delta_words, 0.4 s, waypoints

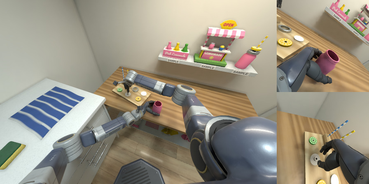R -93 554 549, 0 100 0, -34 0 94, 28, tips 15 25 124, 24 69 125, 6 68 125, -10 40 66, -22 39 60. L 138 585 381, 94 35 0, 0 0 -100, 88, tips 15 5 124, 21 -99 125, 4 -98 125, -12 -99 122, -28 -99 105. Base. Head -19 47. Camera 642, 0 73 68, 100 0 0

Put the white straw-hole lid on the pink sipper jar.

R down 30 open 1t500500500i500500500m500500501r500501500l500500500 L right 0 close 28t500485500i500515500m500515500r500515500l501512504 B500500500
